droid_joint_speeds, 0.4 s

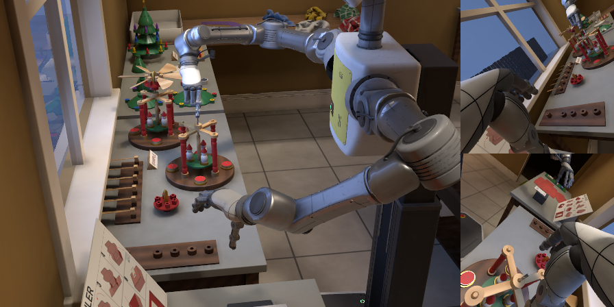R joints 42 76 -32 108 118 -78 -58, 543 -337 264, 0 3 -100, -8 100 3, 72, tips 9 -9 133, 17 111 135, 6 46 83, -11 43 71. L joints -3 106 -35 129 32 15 39, 472 351 253, 27 -32 -91, -58 70 -42, 104, tips 9 10 133, 25 -112 135, 6 -113 135, -11 -113 131. Torso joints 776. Base. Camera 468 1440 1015, -2 -89 -47, -100 3 -2

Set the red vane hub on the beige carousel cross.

[0.08, -0.11, -0.05, -0.02, -0.06, -0.03, 0.05, 0.41, 0.004, 0.023, 0.003, -0.002, -0.019, 0.003, 0.000, 0.000, -0.005, 0.000, 0.000, 0.000, 0.01, 0.00, -0.01, -0.01, -0.02, 0.00, 0.02, 0.00, 0.000, 0.000, 0.000, 0.000, 0.000, 0.000, 0.000, 0.000, 0.000, 0.000, 0.000, 0.000, 0.000, 0.000, 0.000, 0.000]
